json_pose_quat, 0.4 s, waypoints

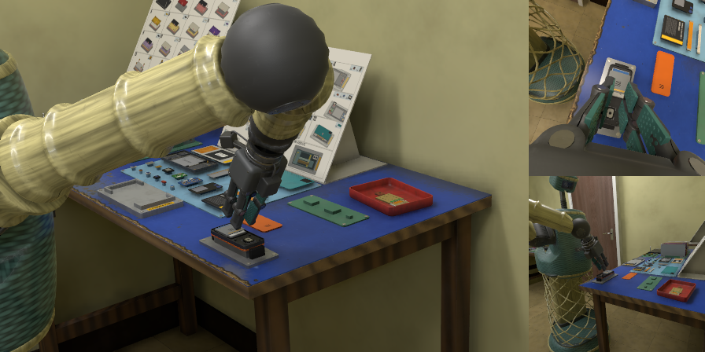R 522 -39 82, -14 53 -84, 96 27 0, 18. Base. Camera 60 -1441 645, 32 89 -32, 93 -36 -6
{"arm": {"position": [0.522, -0.039, 0.082], "rotation": [0.226, -0.580, -0.763, -0.174], "gripper": 0.018}, "base": [0.000, 0.000, 0.000]}

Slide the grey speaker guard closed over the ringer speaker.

{"arm": {"position": [0.508, 0.009, 0.084], "rotation": [0.206, -0.583, -0.770, -0.157], "gripper": 0.049}, "base": [0.001, 0.000, 0.000]}
